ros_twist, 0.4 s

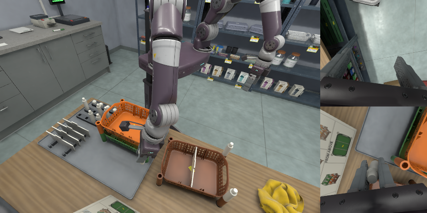R 344 -534 195, -19 -26 -95, -80 60 0, 22. L 425 158 252, 0 0 -100, 0 100 0, 94. Base. Camera 567 -671 680, -52 51 -68, 67 74 5

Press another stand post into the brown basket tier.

right_twist: {linear: {x: 0.154, y: 0.089, z: -0.075}, angular: {x: -0.01, y: 0.00, z: 0.18}}
right_gripper: {position: 0.000}
left_twist: {linear: {x: 0.000, y: 0.000, z: 0.000}, angular: {x: 0.00, y: 0.00, z: 0.00}}
left_gripper: {position: 0.094}
cmd_vel: {linear: {x: 0.000, y: 0.000}, angular: {z: 0.000}}
